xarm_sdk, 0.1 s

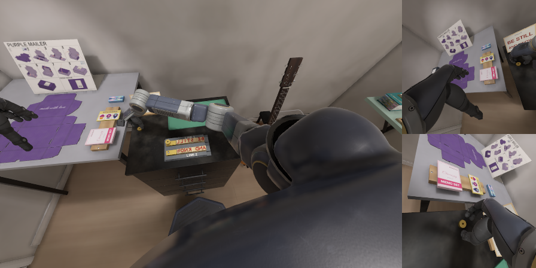R 626 37 874, -1 -1 -100, 86 51 -1, 35, tips 14 22 124, 23 72 125, 7 72 125, -10 40 66, -21 39 59. L 512 265 1141, 0 0 -100, -100 0 0, 96, tips 15 12 123, 21 -106 124, 4 -106 125, -13 -107 122, -28 -104 102. Base. Head -31 57. Camera 95 -34 1443, 46 -28 -84, -51 -86 0
right.set_servo_cartesian([625.9, 36.8, 873.5, -179.3, 0.1, 120.9])
right.set_gripper_position(313)
right.move_thumb(14.4, 21.7, 124.0)
right.move_index(23.5, 72.4, 125.5)
right.move_middle(6.6, 71.8, 125.2)
right.move_ring(-9.8, 40.2, 65.8)
right.move_little(-21.4, 39.5, 59.4)
left.set_servo_cartesian([511.6, 265.0, 1140.8, 179.9, 0.0, -90.0])
left.set_gripper_position(850)
left.move_thumb(15.1, 12.0, 123.1)
left.move_index(21.1, -105.7, 124.2)
left.move_middle(4.0, -106.2, 125.3)
left.move_ring(-12.5, -106.9, 121.5)
left.move_little(-28.1, -104.4, 102.2)
base.move(0.0, 0.0, 0.0)
head.move(-30.6, 57.1)

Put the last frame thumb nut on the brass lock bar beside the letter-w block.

right.set_servo_cartesian([634.0, 41.2, 864.0, -179.9, 0.0, 123.9])
right.set_gripper_position(314)
right.move_thumb(13.9, 21.8, 124.4)
right.move_index(24.1, 73.1, 125.5)
right.move_middle(6.6, 72.4, 125.6)
right.move_ring(-9.7, 40.0, 65.4)
right.move_little(-20.7, 39.4, 58.8)
left.set_servo_cartesian([511.2, 264.7, 1141.1, 179.9, -0.1, -90.0])
base.move(-0.1, 0.2, 0.0)
